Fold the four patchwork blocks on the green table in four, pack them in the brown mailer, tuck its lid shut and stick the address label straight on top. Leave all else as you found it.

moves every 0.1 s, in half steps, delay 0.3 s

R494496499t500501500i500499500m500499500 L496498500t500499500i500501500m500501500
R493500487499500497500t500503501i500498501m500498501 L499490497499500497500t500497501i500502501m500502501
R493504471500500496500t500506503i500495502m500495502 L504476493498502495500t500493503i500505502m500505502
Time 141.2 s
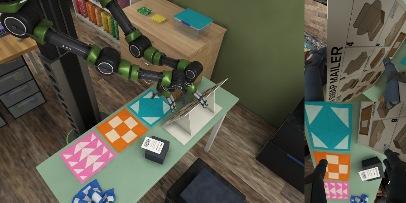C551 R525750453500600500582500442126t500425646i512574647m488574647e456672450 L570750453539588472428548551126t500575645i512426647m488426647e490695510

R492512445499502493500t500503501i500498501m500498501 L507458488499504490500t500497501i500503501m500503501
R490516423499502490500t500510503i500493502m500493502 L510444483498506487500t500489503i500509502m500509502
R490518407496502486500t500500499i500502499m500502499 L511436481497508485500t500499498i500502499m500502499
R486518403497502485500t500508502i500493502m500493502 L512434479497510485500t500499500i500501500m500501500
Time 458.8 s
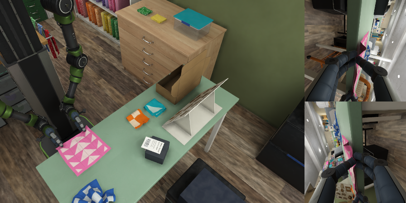C551 R374806412572532438478595522000t500495644i512505646m488505646e287731437 L402805440562531428522405478000t500505646i512496648m488495648e389734526

R509460491526502524500 L512460491525500525500
R512458491528502525500 L515456490525500525500
R513456489528502525500 L515456490527500526500
R516456488527502526500 L516456488527500526500
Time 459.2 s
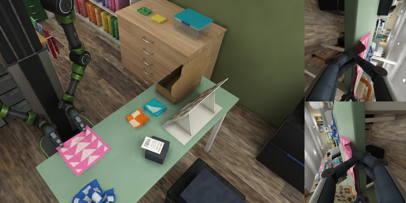C551 R375803411568541440472591529000t500495644i512505646m488505646e280729436 L403803439560541431529409471000t500504646i512496648m488495648e393733534

R518456485528502525500 L518456485527500526500
R520454481528502525500 L521456482527502526500
R522456478528502525500 L523456479527502526500
R523456476528502525500 L526456478527500526500
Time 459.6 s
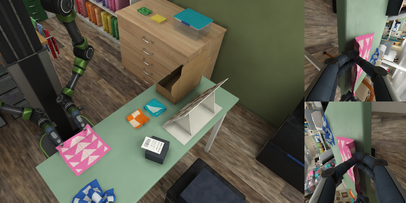C551 R377797409561558446460581543000t500495644i512504646m488505646e269725440 L405797437553558438541419459000t500504646i512496648m488495648e397731545

R526458473528502525500 L528460474525500525500
R527462472528500525500 L528464474525500525500
R530468471528500525500 L529470473525500525500
R530472471529500523500 L530474471527500526500
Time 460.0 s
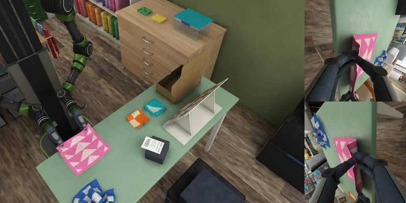C551 R380791406550574455450567555000t500495644i512504646m488505646e266723449 L408791434543574448552433447000t500504646i512496648m488494648e394730551

R530476471529500523500 L530478471527500526500
R531478469529500523500 L531480469527500526500
R533482470528500525500 L531482469527500526500
R534482468529500526500 L534484468527500526500
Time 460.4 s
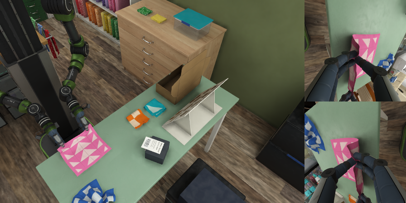C551 R384787402539586467443551565000t500495645i512504646m488505646e272725455 L412786430531586459561449439000t500504646i512496648m488494648e389731548

R534486468529500526500 L535486467527502526500
R536486465529500526500 L536490465528502527500
R537490463529500526500 L537492463528502527500
R538492461529500526500 L538494461527500526500
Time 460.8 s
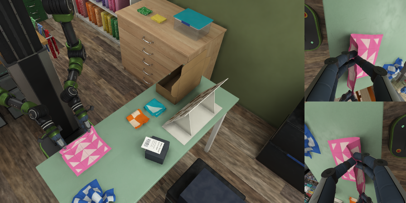C551 R388784398527594480438533572000t500495645i512504646m488505646e284730456 L417784426518594472567467434000t500504646i512496648m488494648e386733539

R541498459529500526500 L541498459527500526500
R543502455528500525500 L545504456527500526500
R548510451528500525500 L549510454527500526500
R550518448528500525500 L551520450528500525500
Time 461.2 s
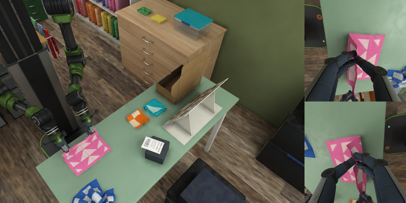C551 R394783392513599496435512575000t500495645i512504646m488505646e300733450 L422783420504599486570488430000t500503646i512495648m488494648e387734524

R553526447528500525500 L554526448528500525500
R553532447529500523500 L553534447527500526500
R551540446529500523500 L554540448527500526500
R548546447529500523500 L551546450525500525500
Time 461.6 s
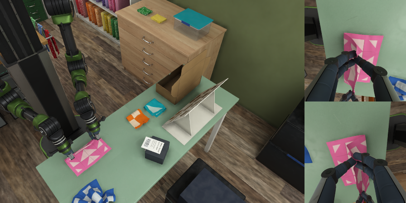C551 R401785385500599511435491576000t500495645i512504646m488505646e318734439 L429785413489599501570508429000t500503646i512495648m488494648e394732506

R540550456525500521500 L544548458524500523500
R533550466522502519500 L535550467520500518500
R522546478515500515500 L523548479515500515500
R512540486510500510500 L514542487510500510500
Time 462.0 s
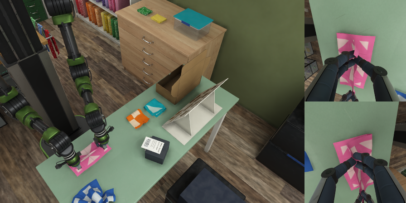C551 R409791377487595527437471572000t500495645i512504646m488505646e336729426 L437791404475595516567529432000t500503646i512495648m488494648e404725486

R506526494506500506500 L506528497
L502514501503500502500
hold
hold
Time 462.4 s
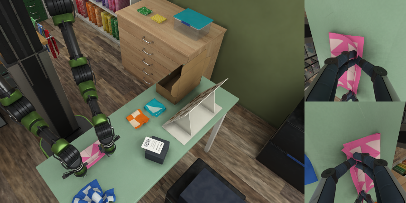C551 R414799372478590537441457569000t500495645i512504646m488505646e348721415 L442799400465590525564543436000t500503646i512495648m488494648e413714471

hold
hold
hold
hold
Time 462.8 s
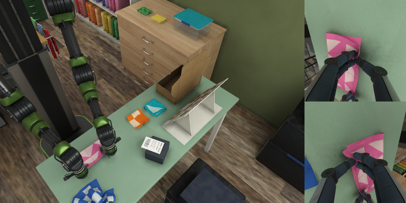C551 R414801372477589538442456568000t500495645i512504646m488505646e350719413 L442801400464589527563544436000t500503646i512495648m488494648e415711468

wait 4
R498498503498500499500 L498496503498500499500
R495496504497500498500t500508496i500494498m500494498 L497496505497500496500t500489494i500511494m500512494
R495496504494500494500t500500499i500501500m500501500 L497496505494500494500t500500498i500502497m500502497
R496496503491500491500t500495501i500505501m500504501 L497498505491500491500t500503499i500500498m500501498
R500496500486500488500t500490501i500511501m500510501 L501496503486500488500t500512500i500490499m500491499
R505496496483500486500t500493501i500508501m500506501 L505496496484500484500t500507501i500496499m500496499
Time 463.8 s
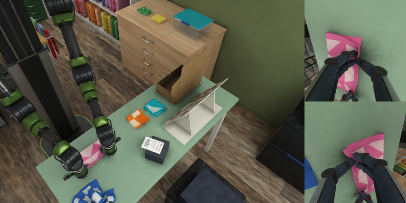C551 R414801372477590537441457569000t500495645i512504646m488505646e350720414 L442801400465590526564543436000t500503645i512495648m488494648e414712469

R519496483479500484500t500492500i500508500m500508500 L516496484480500482500t500512501i500490500m500490500
R529494473477500480500t500497500i500504500m500503500 L526494473479500479500t500505500i500496500m500496500
R529482473475500479500i500502500 L526484473478500478500i500496500m500496500
R520466481472502475500 L521470479474500476500i500499500m500499500
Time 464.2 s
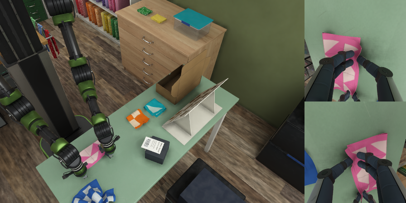C551 R414801371483594531439466571010t500486646i512513647m488513647e346723417 L443800399471594519566534433006t500512645i512489646m488489646e411717474

R506458494472508475500 L508460493473500478500t500499500
R493456508475518475500 L496456507472502480500
R480460523480524475500 L482458520470504483500
R472466535482528474500t500501500i500499500m500499500 L472464530468506487500i500501500
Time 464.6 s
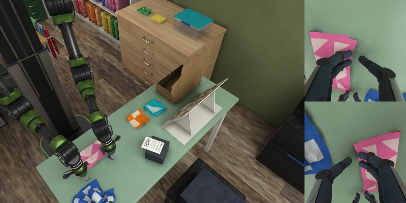C551 R419798367495598518436483575015t500484646i512515647m488515647e343725420 L447798395483598508569518430014t500516645i512485647m488485646e409720478

R465474542484528475500 L463472541472506489500t500497499i500503499m500502499
R460482547485528478500 L459480546474506490500t500501500i500501500m500499500
R460488547487524482500 L459486546479504493500t500500501m500501500
R466492541490518485500 L461492540482504495500t500501501m500500501
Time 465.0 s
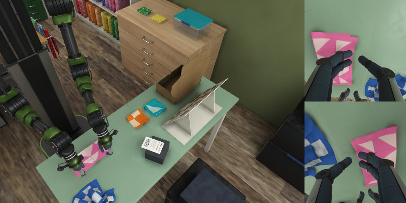C551 R416792370510599506445501584014t500484646i512515647m488515647e332730429 L445792397492599492569499427013t500516645i512485647m488485646e402727491

R477496529494512490500 L473494528
L485498515494502499500
hold
L499500502
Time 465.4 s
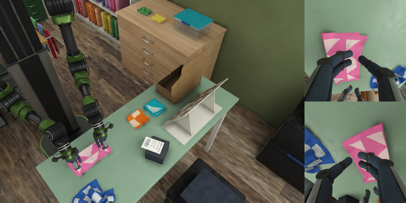C551 R411790376520598497457512589013t500485646i512514647m488514647e319734439 L439790404496598480566488426013t500516646i512486646m488485647e395732505

R497498501
hold
hold
hold
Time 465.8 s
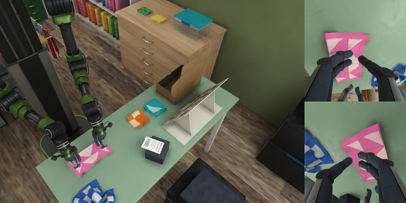C551 R410790377522598496459513590013t500485646i512514647m488514647e317734440 L438790404496598479566486426013t500516646i512486647m488485647e394733509

hold
L499500502
hold
hold
R501500503498494499500 L498500503498490499500
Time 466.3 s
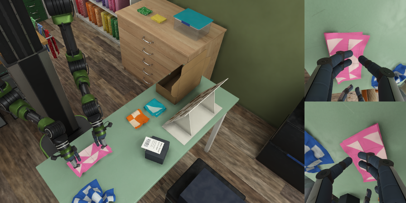C551 R410790377522598496459513590013t500485646i512514647m488514647e317734440 L438790405496598479566487426013t500516646i512486647m488485647e394733509

R502500505499488497500 L496500503497482501500
R502504508502480497500 L496504503496468503500
R501510510503472495500 L495506504495460504500
R500516512504468493500 L497512505494452503500
R499524511504468493500 L496518507494450503500
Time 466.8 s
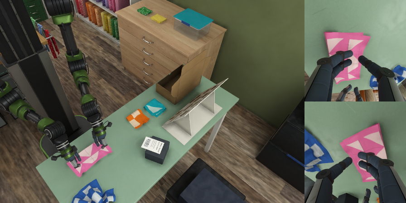C551 R410790378522597496456513589013t500485646i512514647m488514647e316734441 L438790405497597478570486430013t500516646i512486647m488485647e393733509

R497532510504472493500 L494524506494452503500
R495540509503478495500 L494532506494456503500
R493546508502486497500 L493544508496468503500
R493544508501492498500 L493552508
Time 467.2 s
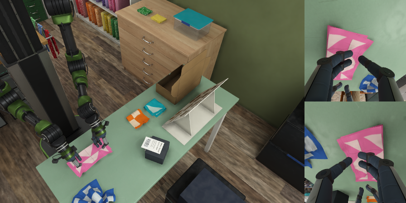C551 R411793379525597503442513580013t500485646i512514647m488514647e315734441 L437792405501597475586486450013t500516646i512486647m488485647e392733510

R496532507 L493542508
L495524504
hold
hold
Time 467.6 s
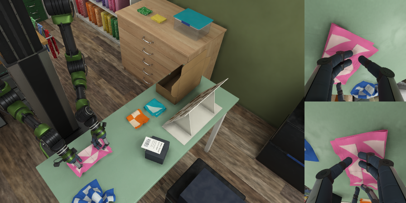C551 R410800380527596506436513575013t500485646i512514647m488514647e315734441 L436799406504596473593487466013t500516646i512486647m488485647e392733509

hold
hold
R500502500 L499502502
R500504500 L499504502i500499501
hold
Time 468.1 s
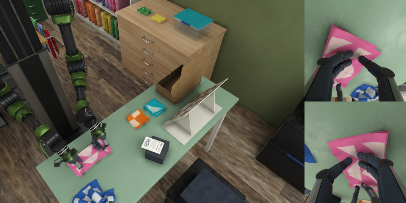C551 R410801381527596506436513575012t500485646i512513646m488514647e315734441 L436801406504596473593487466012t500516646i512487646m488485647e392733508

Ri500502501 Li500498501
hold
Li500497501
R495504504
R492504510501502498500 L503502502500502500500i500497501
R487502520501506498500 L505502503500506500500
R481502530501510498500i500504502 L507504504500508500500
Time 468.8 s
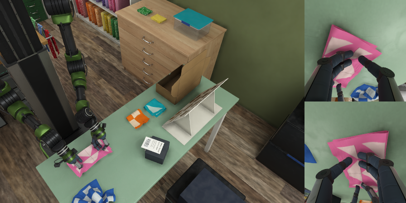C551 R410801381527596506436513575012t500485646i512513646m488514647e315734441 L436801406504596473593487466012t500516646i512487646m488485647e392733508

R478502540501512498500 L508504507500510500500i500497502
R476502546501512498500i500506503 L508502507498510499500
R480504548501512498500i500507503 L510502508498510499500
R482504549501514498500i500507503 L510504508500510500500
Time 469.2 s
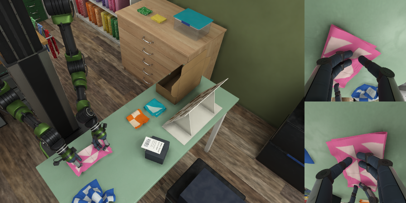C551 R408801383528596506438513577011t500485646i512511646m488514647e313734442 L437801406503596473592487463013t500516646i512486646m488485647e392733508

R485504551502514497500i500508503 L510504508500510500500
R486504554502514497500i500509503 L510504508500510500500
R488504555502514497500 L510504508500512500500
R489504556501514498500i500510503 L510502508500512500500
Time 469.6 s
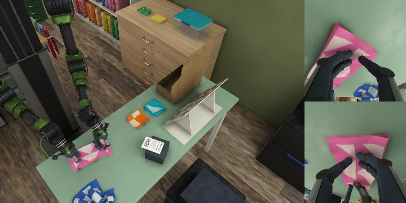C551 R405801390529596504444514582011t500485646i512511646m488514647e307734446 L438801407502596473590487458013t500516646i512486647m488485647e392733509

R494504556501514498500i500511503 L510502508501512498500
R496504557501512498500 L510504506500510500500
R498504556502512497500i500512504 L510504508500510500500i500498501
R500506557502514497500 L510504508500510500500
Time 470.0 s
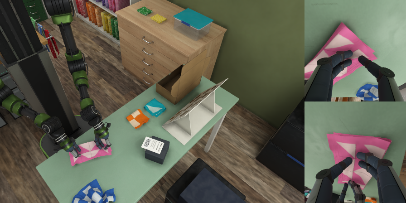C551 R403801398531595502450514586011t500485646i512511646m488514647e302734448 L439801408500596473587487453013t500516646i512486647m488485647e393733510

R504506559502514497500 L510502508498510499500
R506504558501514498500i500512504 L510502506498512499500
R509504558501514498500 L510504506500512500500
R512504557502514497500 L510504506500512500500
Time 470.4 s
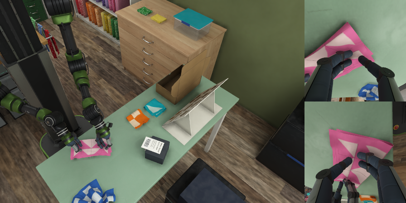C551 R404801407532595500456515589012t500485646i512513646m488514647e298733449 L441801408498596473584487448013t500516646i512486647m488485647e393733510

R516504557502514497500i500512504 L510502508500510500500
R518504558502514497500i500512504 L510502508500510500500
R521504557501514498500i500513504 L510504508500510500500
R523504557501514498500 L510504506500510500500
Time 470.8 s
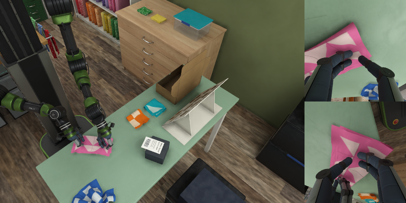C551 R405801415533594498463515592012t500485646i512513646m488514647e297733447 L442801409497596473581487443013t500516646i512486647m488485647e393733511

R527504554502512497500 L509504505500510500500
R530504553504512497500 L510502506500510500500
R531504552502514497500 L510502508498512499500i500498501
R533504553502514497500 L510504508498512499500
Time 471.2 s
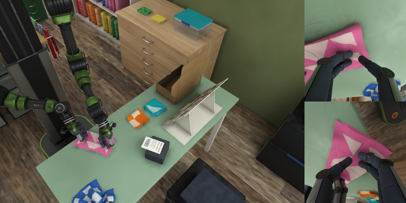C551 R408801424534594496470515594013t500485646i512514647m488514647e299734445 L443801410495596473578487439013t500516646i512486647m488485647e394733511

R535504552501514498500 L508504507500512500500i500498500
R539504549501514498500 L510504506500510500500
R537504544501512498500 L509502505500510500500
R532504536502510497500 L509502505i500497501
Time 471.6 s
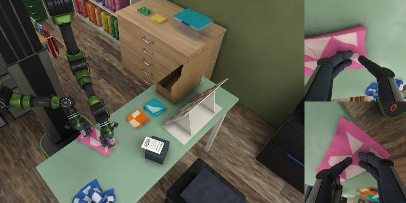C551 R413801431535593495477514596013t500485646i512515647m488514647e305734444 L445801410494596473574486434013t500516646i512486647m488485647e394733511

R522504526501508498500i500510503 L504502505500506500500
R512504516 L503502504
hold
Li500497502
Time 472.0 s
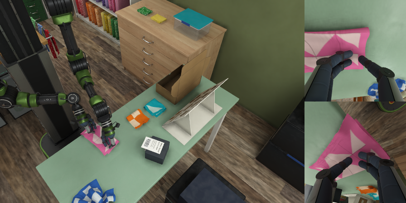C551 R419801438536593493484514598013t500485646i512515647m488514647e312734445 L446801411492596474571487431013t500516646i512486646m488485647e395733511

R501504503i500509503
hold
R499500502 L499500502
R497486501i500508503 L499480502
R495466497 L500458504
R489446491 L496438511498500495500
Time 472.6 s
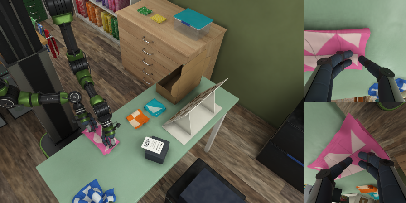C551 R420801439536593493485513598013t500485646i512515647m488514647e314734445 L446801411492596474570487430013t500516646i512486646m488485647e395733511

R482432483500498500500i500496499 L490432526500500491500t500501500i500500499m500499500
R474436469498496503500i500493497 L472442558502498485500i500501499
R468444455496494507500t500499500m500501500 L456456588502498480500t500502500i500500499m500498500
R459458438495494509500i500496498 L436472599501498478500
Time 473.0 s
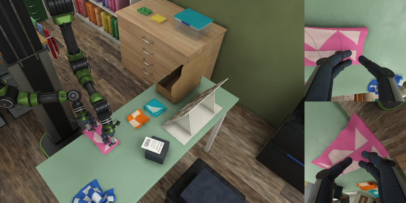C551 R419795438536593493485513598017t500485646i512523650m488514647e313734445 L447795412493596474570486430014t500516646i512483648m488485647e394733512

R454464426494494510500i500499499 L421484596498498478500t500502500i500498500m500498500
R448470416494494510500 L408496586497496477500i500499500
R445472410494494510500t500499500m500501500 L398504580494496478500t500502500i500498500m500498500
R444474407494494510500 L392510575494496478500
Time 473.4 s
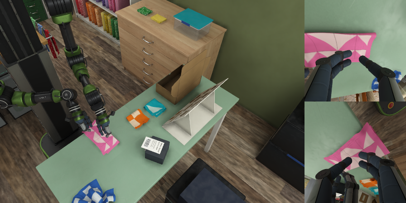C551 R414787431533594492482514597015t500484646i512516647m488515647e308734444 L440788425503597474569479430017t500517646i512484647m488484647e386734525

R448472409492494510500t500499500i500501500m500502500 L393512573492498477500t500502500i500498500m500498500
R455470413492492510500t500499500 L404514565492498477500
R463468415493490508500t500498500i500502500m500502500 L417514559489498475500t500502500i500497500m500497500
R473468414493488508500 L433516550482496474500i500498500m500498500
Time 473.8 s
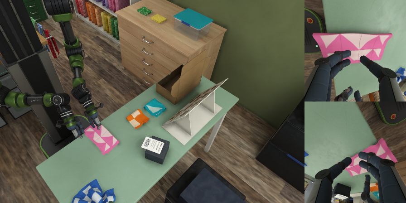C551 R406783416527596491477515596016t500483646i512516646m488516647e301734445 L424789437516595472567469433020t500519646i512482647m488482647e381732545

R482466410493488508500t500498500i500502500m500502500 L445516545475498470500t500503500i500497500m500497500
R489466405493488508500 L455516539472498468500
R497466402493488508500t500498500i500502500m500502500 L463516534468498466500t500503500i500497500m500497500
R503466403492488507500 L471518527468498466500
